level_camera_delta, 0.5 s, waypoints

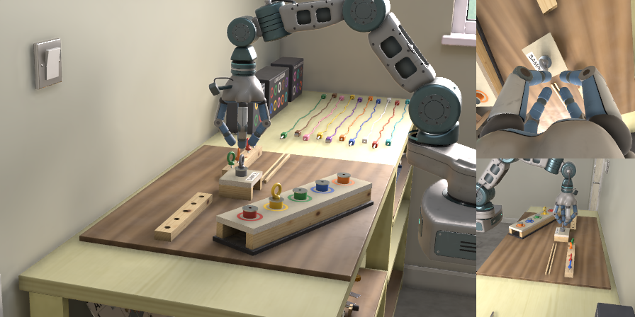R 22 477 1808, 1 100 -3, -1 3 100, 29, tips 0 -24 158, 24 0 157, 0 24 157, -24 0 157. Base. Camera 614, 1 28 96, 100 -3 0

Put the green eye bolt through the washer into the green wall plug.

R475532596499491500499t500499500m500500500r500500500 B500500500
